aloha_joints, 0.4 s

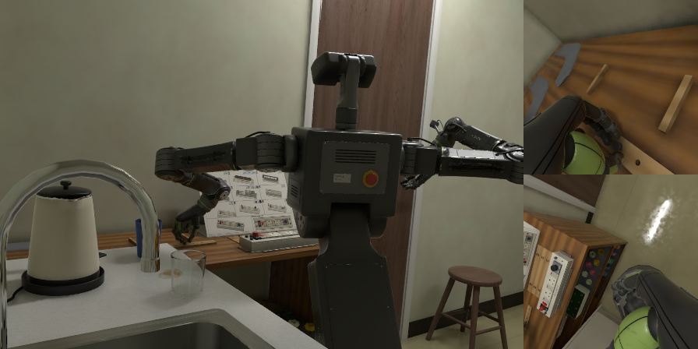R joints 91 121 -70 130 -48 82 -84, 237 -317 331, 8 94 -34, 34 -34 -88, 96, tips 15 -12 123, 21 106 124, 4 106 125, -13 107 122, -28 104 102. L joints 70 60 -97 103 43 -94 131, 442 405 29, 1 4 -100, -18 -98 -4, 13, tips 16 -32 123, 23 -60 124, 6 -60 124, -10 -40 65, -21 -39 58. Torso joints 455. Base. Camera -1369 577 534, 96 -23 -14, -23 -97 6
[1.228, 1.039, -1.696, 1.792, 0.759, -1.643, 2.290, 0.13, 0.016, -0.032, 0.123, 0.023, -0.060, 0.124, 0.006, -0.060, 0.124, -0.010, -0.040, 0.065, -0.021, -0.039, 0.058, 1.594, 2.108, -1.220, 2.278, -0.830, 1.437, -1.474, 1.00, 0.015, -0.012, 0.123, 0.021, 0.106, 0.124, 0.004, 0.106, 0.125, -0.013, 0.107, 0.122, -0.028, 0.104, 0.102, 0.455, 0.000, 0.000, 0.000]

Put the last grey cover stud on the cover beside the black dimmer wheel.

[1.210, 1.029, -1.701, 1.773, 0.747, -1.624, 2.298, 0.16, 0.015, -0.031, 0.124, 0.023, -0.062, 0.125, 0.006, -0.062, 0.125, -0.010, -0.041, 0.066, -0.021, -0.039, 0.060, 1.593, 2.106, -1.218, 2.278, -0.830, 1.437, -1.471, 1.00, 0.015, -0.012, 0.123, 0.021, 0.106, 0.124, 0.004, 0.106, 0.125, -0.013, 0.107, 0.122, -0.028, 0.104, 0.102, 0.455, 0.000, 0.000, 0.000]
